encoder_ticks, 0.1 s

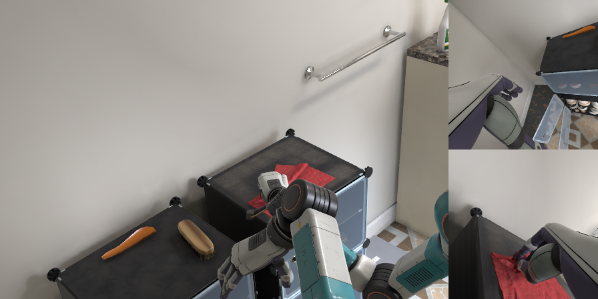R joints 32 13 23 101 -48 -77 39, 514 -588 30, 11 -54 -84, 17 -82 55, 0, tips 15 48 119, 23 57 122, 3 53 123, -13 48 120, -28 50 106. L joints 118 20 -81 101 77 -96 79, 519 -33 248, 0 0 -100, -100 0 0, 93, tips 15 10 122, 21 -103 119, 4 -105 123, -13 -106 119, -28 -102 98. Torso joints 320. Camera 446 761 1057, 11 -84 -54, -99 -6 -10
2415,2201,2311,3198,1497,1171,2487,0,15,48,119,23,57,122,3,53,123,-13,48,120,-28,50,106,3394,2279,1122,3201,2922,957,2950,93,15,10,122,21,-103,119,4,-105,123,-13,-106,119,-28,-102,98,320

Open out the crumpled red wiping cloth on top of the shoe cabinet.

2378,2195,2293,3221,1464,1195,2521,0,19,67,108,20,39,115,5,45,119,-13,50,120,-28,51,106,3394,2279,1122,3202,2922,957,2951,93,15,10,122,21,-103,119,4,-105,123,-13,-106,119,-28,-102,98,320
